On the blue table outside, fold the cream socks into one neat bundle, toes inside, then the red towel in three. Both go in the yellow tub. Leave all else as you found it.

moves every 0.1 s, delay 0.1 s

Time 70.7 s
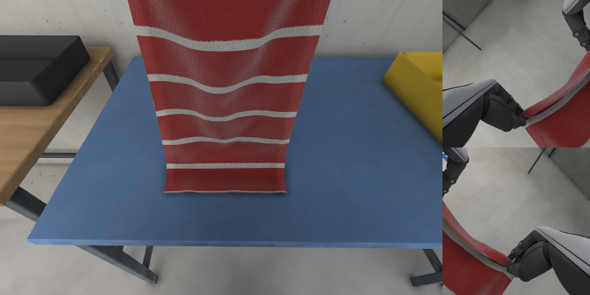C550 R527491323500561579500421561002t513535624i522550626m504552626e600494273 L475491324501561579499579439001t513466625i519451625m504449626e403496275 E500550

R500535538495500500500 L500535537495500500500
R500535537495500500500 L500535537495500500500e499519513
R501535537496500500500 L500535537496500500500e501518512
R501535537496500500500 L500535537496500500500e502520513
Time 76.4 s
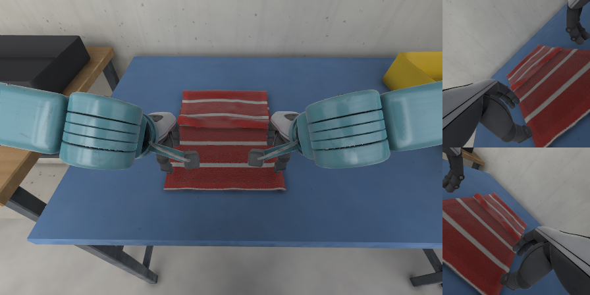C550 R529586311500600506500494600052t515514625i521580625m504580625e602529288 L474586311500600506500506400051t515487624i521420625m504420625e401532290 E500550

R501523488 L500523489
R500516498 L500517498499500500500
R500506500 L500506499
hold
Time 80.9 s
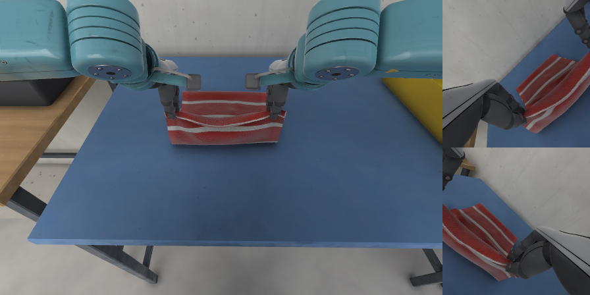C550 R528569339500600508501491600001t515534625i522550625m505550625e598522289 L475569339500600508498508400000t515465626i521450626m504450626e404524290 E500550

R501496541503500500500 L500496542503500500500e511500506
R501501541503500500500 L500502542503500500500
R501506540503500500500 L500506542504500500500
R500509540504500500500 L500511541504500500500
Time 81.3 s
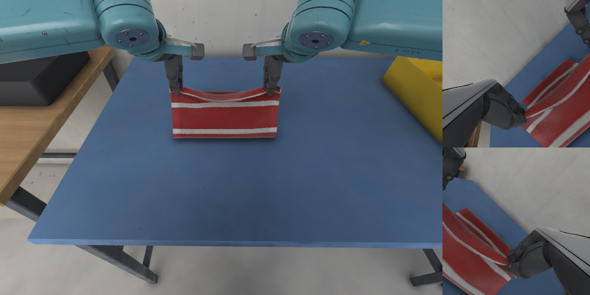C550 R528569354500599511501489599001t515534625i522550625m505550625e595523291 L475568355499599511498511401000t515465626i521450626m504450626e408524292 E500550

R500514539504500500500 L500515540503500500500
R501519537504500500500 L501521537503500500500e516512508
R501524534503500500500 L501526534504500500500
R500528531503500500500 L501530531504500499500
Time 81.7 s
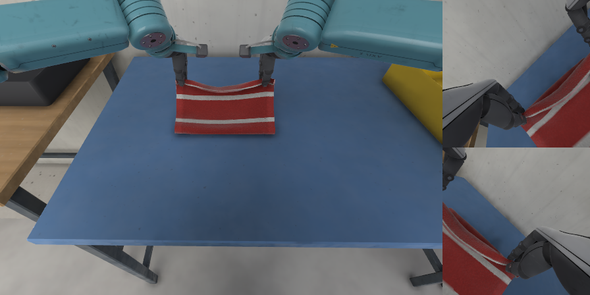C550 R529576372501599516501484599001t515534625i522550626m505550625e587529296 L475576373499599516498516401000t515465626i521450626m504450626e416531297 E500550

R500528527504500500500 L500529528503500499500
R500524522 L500525523503500500500
R500516515502500501500 L501517515
R500508507 L500509506
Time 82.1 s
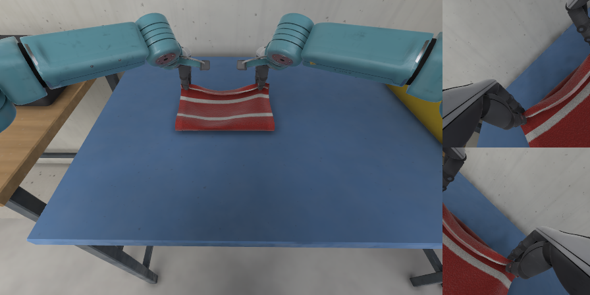C550 R529586382500598519501481598000t515534625i522550626m505550625e581535298 L475586383499598519498519402000t515465626i521450626m504450626e422538299 E500550

R500502501501500500500 L500502501
R500500499
hold
hold
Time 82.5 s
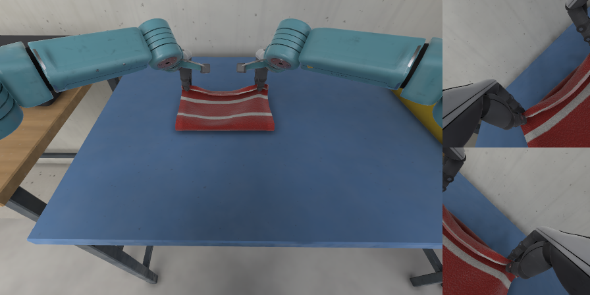C550 R529587382500598520501480598000t515535625i522550626m505550625e581536298 L475587384499598520498520402000t515465626i521450626m504450626e422538299 E500550

hold
Rt500508498i499498499m499502500 Lt501490497i500502499m500498499
Rt500490501i500518503m499516502 Lt500509500i501481503m500485501
Rt500474500i501536502m499534501 Lt500526499i500468501m500466501
Rt500469499i499533500m500531500 Lt501528499i500464500m500465500
Ri499520498m501519499 Lt500525499
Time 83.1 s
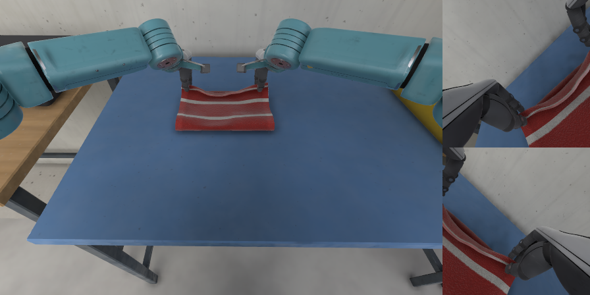C550 R529587382500598520501480598037t515521626i522573629m504572627e581536298 L475587384500598520498520402034t515478626i521430629m504428627e422538299 E500550

Rt500489499i499511497m501512498 Lt500513499i500486497m500489498
Rm500507499
Ri500504499 Lt500502500
Li500499500
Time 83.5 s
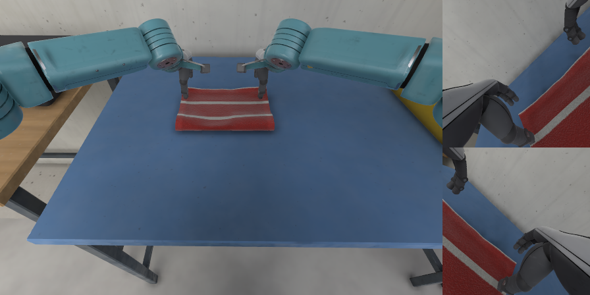C550 R529587382500598520501480598070t515504625i521589625m504589625e581536298 L475587384500598520498520402070t515496625i521411625m504411625e422538299 E500550

hold
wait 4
R500495505 L500495505
R500488512498500500500 L501489512498500500500
R500488514494500500500 L501489514494500500500
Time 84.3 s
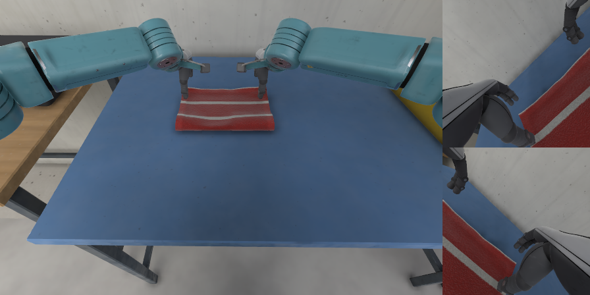C550 R529585384500598520501480598071t515504625i521589625m504590625e579535299 L475585385500598519498519402071t515497625i521410625m504411625e424537300 E500550

R499494511489501500500 L501495511489500500500
R499500507486501500500 L501499508486500500500
R499503506485501501500 L501502507485500500500
R500510504489500501500 L501510504490500500500
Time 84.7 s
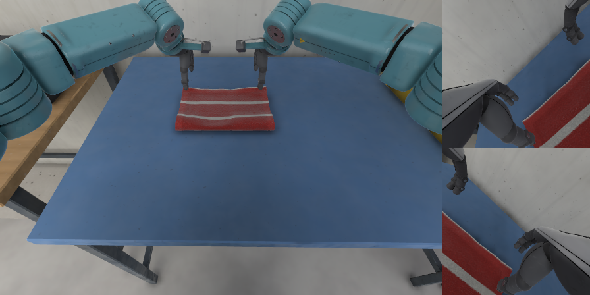C550 R529583388500600503502497600071t515504625i521589625m504590625e566535301 L476583389500600502498502400071t515497625i521410625m504411625e440536301 E500550

R500517502 L501518501496500500500
R500515501 L499515501
R500507500 L499507501
hold
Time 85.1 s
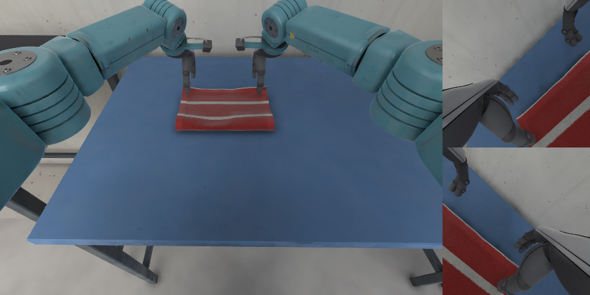C550 R528589388500600495502505600071t515504625i521589625m504590625e562537301 L476589389500600496498496400071t515497625i521410625m504411625e444539301 E500550

hold
hold
hold
R503507503500499500500t500503500i500496500m500496500 L499507499500499500500t500498500i500504500m500504500
R505515505500497500500t500504500i500495500m500495500 L497514498500497500500t500497500i500505500m500505500
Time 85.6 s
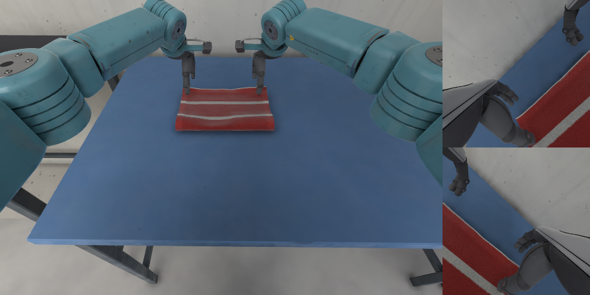C550 R529589388500600496502504600071t515504625i521589625m504590625e562538301 L476589389500600496498496400071t515497625i521410625m504411625e444540301 E500550

R503519504t500504500i500495500m500495500 L498519499i500505500m500505500
R501518502t500504500i500495500m500495500 L499518500t500497500i500505500m500505500
R500515500t500504500i500495500m500495500 L500515499t500497500i500505500m500505500
R500511500t500504500i500495500m500495500 L500511499i500505500m500505500
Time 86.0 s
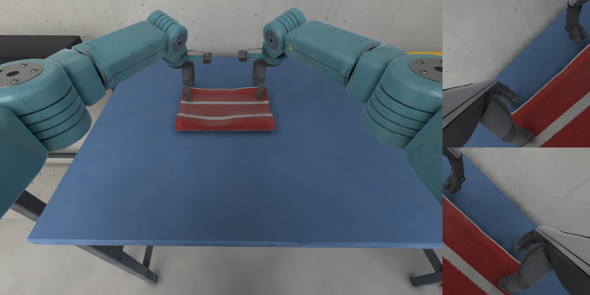C550 R530596389500600496500504600061t515508625i521584625m504584625e561541301 L475596389500600496501496400063t515494625i521416625m504416625e443543301 E500550

R500506499t500504500i500495500m500495500 L500506499t500497500i500505500m500505500
R500504498t500504500i500495500m500495500 L500505498t500496500i500505500m500505500
R501504497t500504500i500495500m500495500 L500505497t501496500i500505500m500505500
R501503497t500504500i500495500m500495500 L500505497t501496500i500505500m500505500e493498500
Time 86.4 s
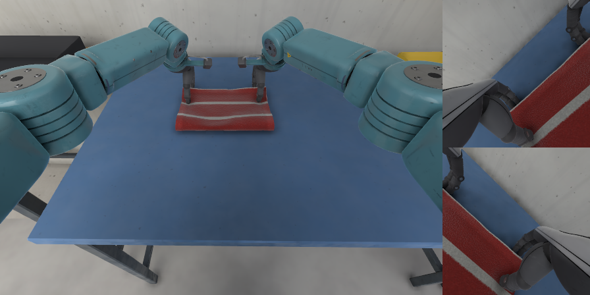C550 R530598389500600496499504600051t515512624i521577625m504577625e562543301 L475598388500600496501496400052t514491625i521423625m504423625e441544301 E500550

R501503497t500505500i500495500m500495500 L500505497500500500500t501495500i500505500m500505500e493498500
R500503497t500505500i500495500m500495500 L500505497t501495500i500505500m500505500
R500503498t500504500i500495500m500495500 L500505497t501495500i500505500m500505500
R501503498t500504500i500495500m500495500 L500505497t501495500i500505500m500505500
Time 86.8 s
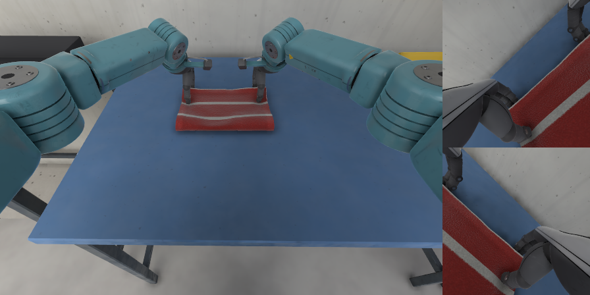C550 R530599388500600496499504600039t515517624i521571625m504571625e564542301 L475598387500600495501495400041t514485624i521429625m504429625e439543301 E500550

R501503497t500504500i500495500m500495500 L500505497t501495500i500505500m500505500
R501503497t500504500i500495500m500495500 L500505497t501495500i500505500m500505500
R501503498t500504500i500495500m500495500 L500505497i500505500m500505500
R501503498t500504500i500495500m500495500 L499505497t501496501i500505500m500505500
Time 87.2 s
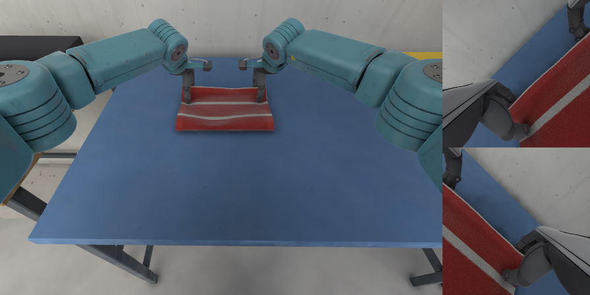C550 R530598386500600496499504600028t515522624i521565625m504565625e567542301 L475598385500600496501496400030t514480624i521435626m504435625e437543301 E500550

R501503497t500504500i500495500m500495500 L499505497t501496501i500506500m500505500
R501503497t499504500i500495500m500495500 L500505497t501496501i500506500m500505500
R501504497t499504500i500494500m500495500 L500506497t501495500i500506500m500505500
R501504497t499504501i500494500m500495500 L499506497t501494500i500507500m500506500
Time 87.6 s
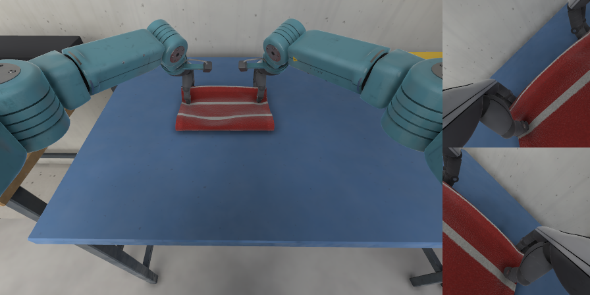C550 R530598385500600496499504600018t516527624i521560626m504560625e569542301 L475598384500600496501496400020t514475625i521440626m504440626e435542301 E500550

R501503497i500494500m500494500 L499506496t501494500i500507500m500506500
R501504497499500499500t500504500i500493499m500494499 L499506497t501494500i500508499m500506499
Rt500506500i500492499m500494500 L499506498t501494500i500509498m500507499
Ri500492498m500494499 Lt501498500i500509498m500507499
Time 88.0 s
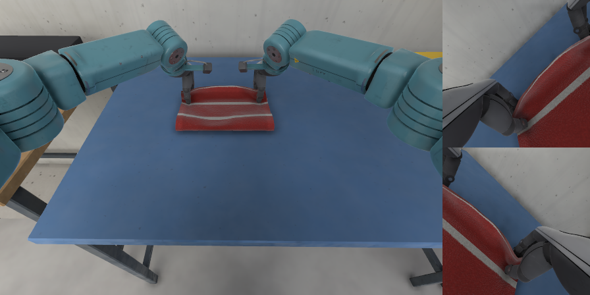C550 R530598384500600496499504600009t515531625i521555626m504554626e570541301 L475598383500600496501496400011t514471625i522445627m504445626e433542301 E500550

Rt500502500i500492498m500494499 Li499504499m500507499
Rt500506498i499494498m500497498 Lt501494499i499506498m501503499
Rt501512497i498491497m500495498 Lt501487497i498508497m501504498
Rt501518495i498488496m501494497 Lt502481495i498512495m501505496
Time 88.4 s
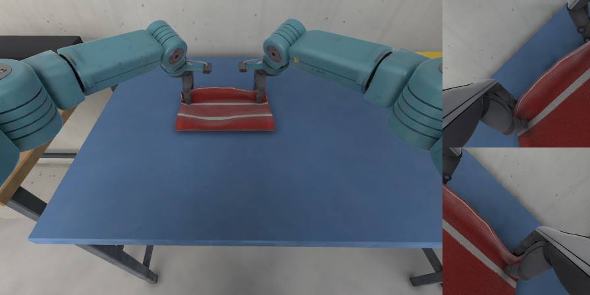C550 R530598384500600495499505600007t515530625i522551626m504552626e570541301 L475598383500600496501496400009t514472625i522448626m504449626e433542301 E500550

Rt501519494i499488495m501493497 Lt502480494i498513495
Ri499488495
Rt501518494
hold
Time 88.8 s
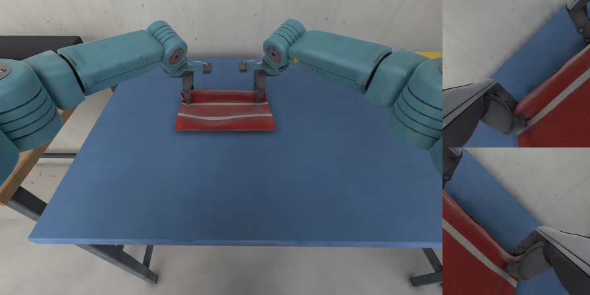C550 R530598384500600495499505600004t515533625i522551626m505551626e570541301 L476598383500600496501496400005t514470625i520451625m504449625e433542301 E500550

hold
hold
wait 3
R501491494502500500500 L499493495502500500500
R501477487505500500500 L500479489504500501500
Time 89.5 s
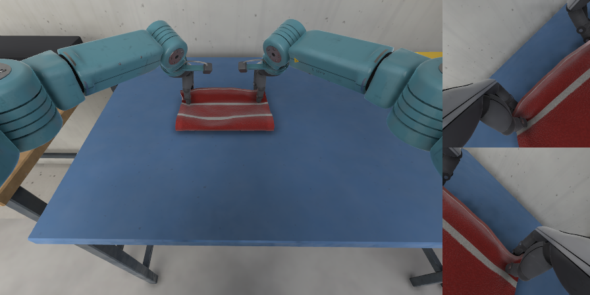C550 R530597382500600496499504600003t515533624i522550626m505550626e572540300 L476597381500600497501497400005t514470625i520451625m504449625e431541301 E500550

R500462481507501500500t501517495 L500463483506500501500e473477495
R499454477507501500500 L501454479508501500500e472472493
R499452474507500500500 L500452476508501500500
R500454473507500500500 L501453474507500500500
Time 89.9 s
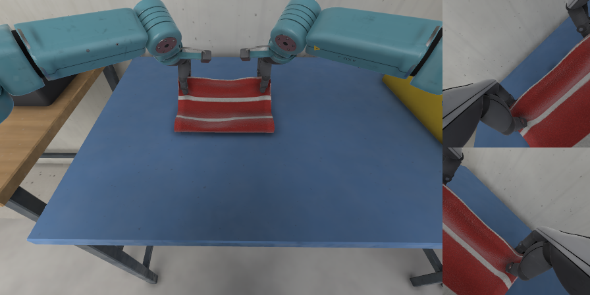C550 R530581375500600506500494600002t515534625i522550626m505550626e582533298 L476581375500600506500506400005t514470625i520450625m504449625e422534299 E500550

R501455471506500500500 L502454472505500500500
R500456469505500500500 L501456470504500500500
R500457467504500499500 L501457468504500500500t503482495e486475489
R501457466504500499500 L501457467504500500500e488473488
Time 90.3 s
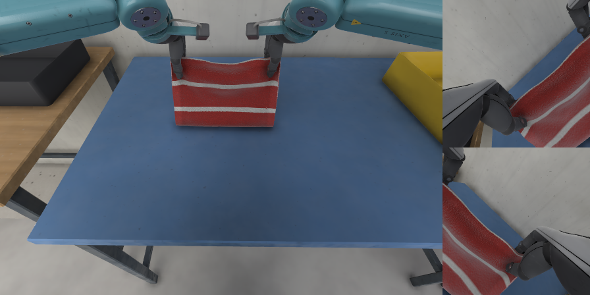C550 R530562363500599516500484599002t515534625i522550626m505550626e591523293 L476562363500599515500515401005t514469625i520450625m504449625e413524295 E500550

R501457466504500500500 L501457466504500500500
R501459467503500500500e510476485 L501458467504500500500e494488493
R501459468503500500500e504485491 L501459468504500501500e494478488
R501462469504500500500e507479486 L501462469504500501500e496473486
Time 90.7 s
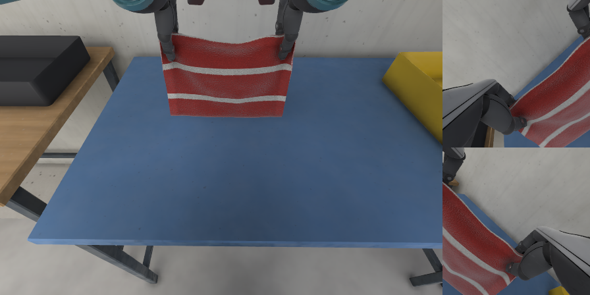C550 R530541347500597523500477597002t515534624i522550626m505551626e598512286 L477542347500597523500523403005t514469625i520450626m504448625e408512289 E500550

R501471475503500500500 L501470475503500500500e497480489
R500478483502500500500 L501479483
R500490492 L500491493500500500500
hold
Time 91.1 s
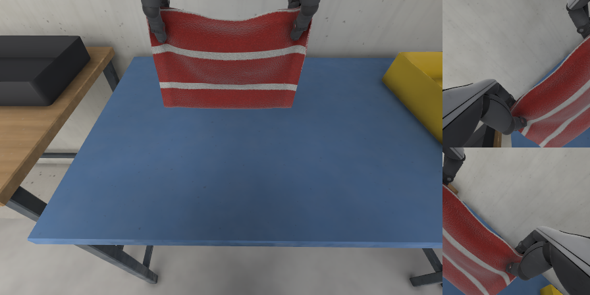C550 R530532339500597526500474597002t515534624i522550626m505551626e600505281 L477532339500597526500526403005t514469625i520450626m504448625e407506285 E500550

L500500500
hold
L500500500
hold
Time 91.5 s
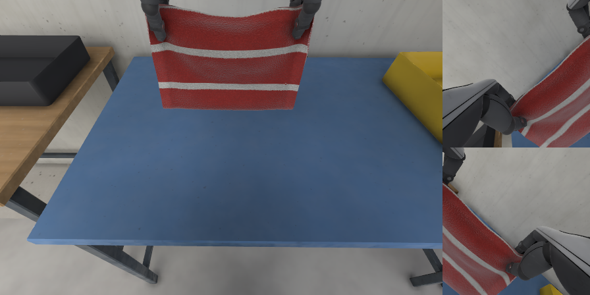C550 R531532339500597526500474597002t515534624i522550626m505551626e600505281 L477532339500597526500526403005t514469625i520450626m504448625e407506285 E500550

hold
L500501500
hold
hold
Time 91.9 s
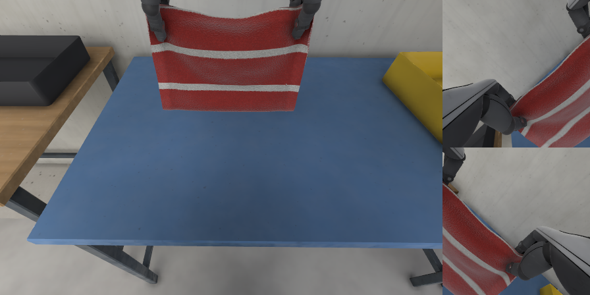C550 R531532339500597526500474597002t515534624i522550626m505551626e600506281 L477532339500597525500525403005t514469625i520450626m504448625e407506285 E500550

hold
hold
hold
hold
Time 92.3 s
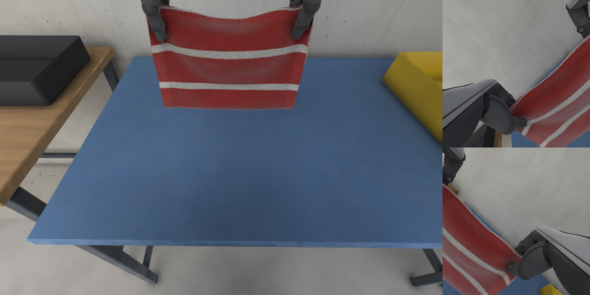C550 R530532339500597526500474597002t515534624i522550626m505551626e599506281 L477532339500597525500525403005t514469625i520450626m504448625e407506285 E500550

hold
hold
hold
hold
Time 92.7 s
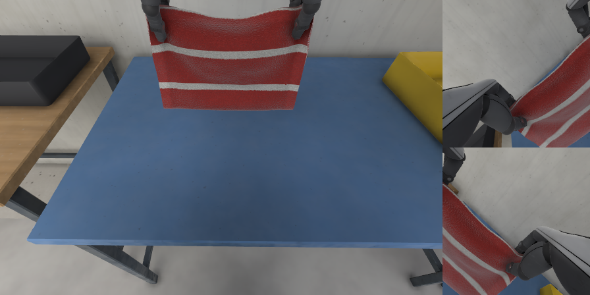C550 R530532339500597526500474597002t515534624i522550626m505551626e599506281 L477532339500597525500525403005t514469625i520450626m504448625e407506285 E500550

hold
B500499500
B500496500
B500491500
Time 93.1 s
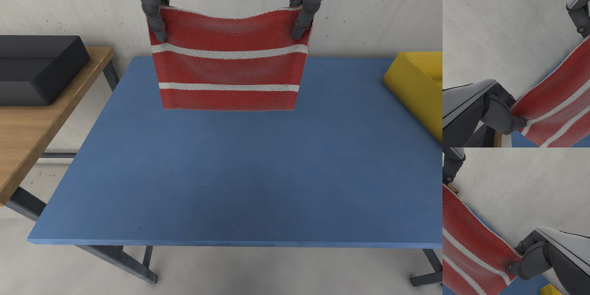C550 R531532339500597526500474597002t515534624i522550626m505551626e600506281 L477532339500597525500525403005t514469625i520450626m504448625e407506285 E500550

B501484500
B501478501
B501472501
B501467501
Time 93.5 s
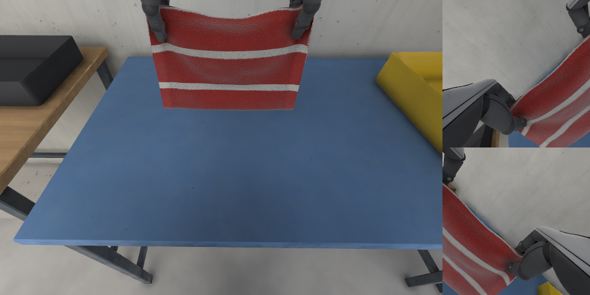C550 R531532339500597526500474597002t515534624i522550626m505551626e600505281 L477532339500597525500525403005t514469625i520450626m504448625e407506285 E500550

B501461501
B502456501
B502452501
B502448501
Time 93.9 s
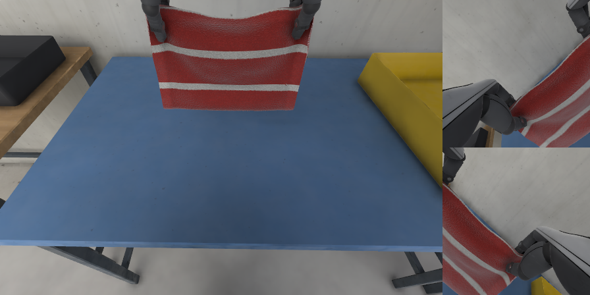C550 R530532339500597526500474597002t515534624i522550626m505551626e600505281 L477532339500597525500525403005t514469625i520450626m504448625e407506285 E500550

B502444502
B502440502
B502437501
B502434501
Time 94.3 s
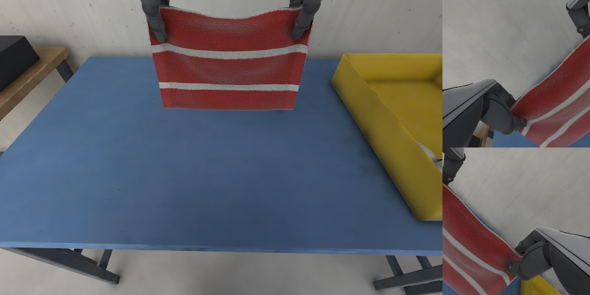C550 R531532339500597526500474597002t515534624i522550626m505551626e596505281 L477532339500597525500525403005t514469625i520450626m504448625e404506285 E500550

B502432502
B503431502
B503429502
B503428502
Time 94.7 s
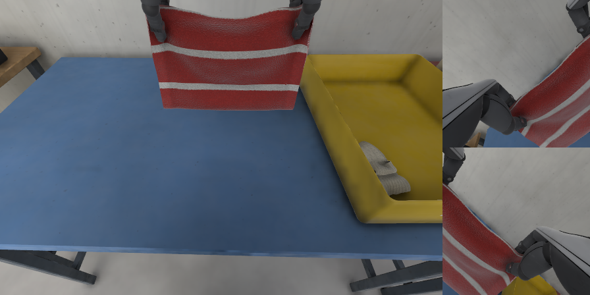C550 R531532339500597526500474597002t515534624i522550626m505551626e600505281 L477532339500597525500525403005t514469625i520450626m504448625e407506285 E500550

B502428502
B502428502
B502429502
B503430502
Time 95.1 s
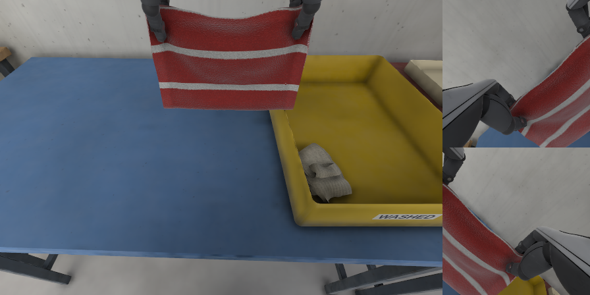C550 R530532339500597526500474597002t515534624i522550626m505551626e596506281 L477532339500597526500526403005t514469625i520450626m504448625e403506285 E500550

Lm500506497 B503432502
B502434502
B502437501
B502440501
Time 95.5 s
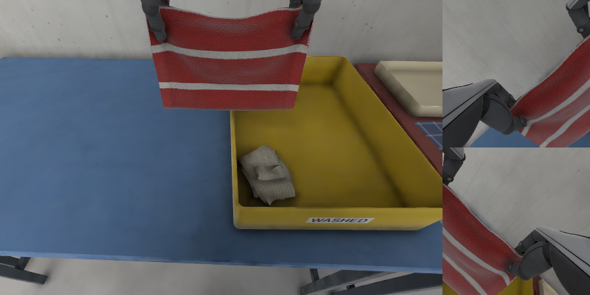C550 R530532339500597526500474597002t515534624i522550626m505551626e599506281 L477532339500597526500526403005t513469625i520450626m503448625e407506285 E500550

B502444502
B502448502
B502452501
B502457501
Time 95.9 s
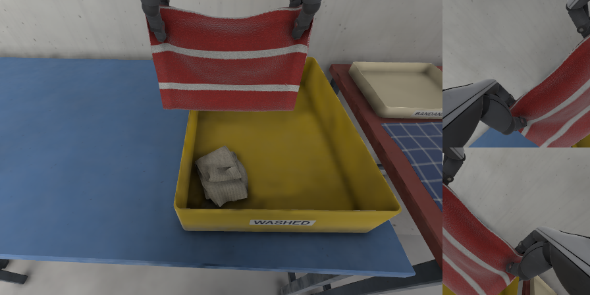C550 R530532339500597526500474597002t515534624i522550626m505551626e599506281 L477532339500597526500526403005t513469625i520450626m503448625e407506285 E500550

B501462501
B501467501
B501472501
B501478500
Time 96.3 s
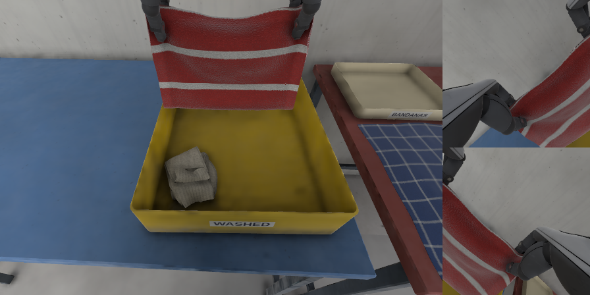C550 R530532339500597526500474597002t515534624i522550626m505551626e599506281 L477532339500597526500526403005t513469625i520450626m503448625e407506285 E500550

B500484500
B500490500
hold
hold
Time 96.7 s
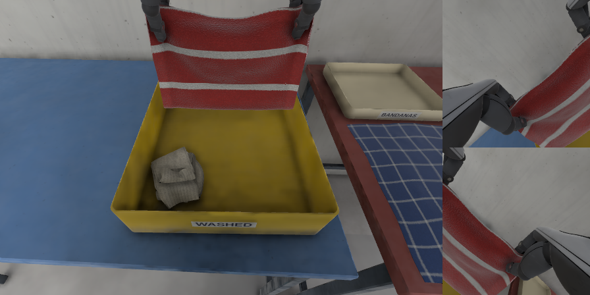C550 R530532339500597526500474597002t515534624i522550626m505551626e599506281 L477532339500597526500526403005t513469625i520450626m503448625e407506285 E500550

hold
hold
hold
hold
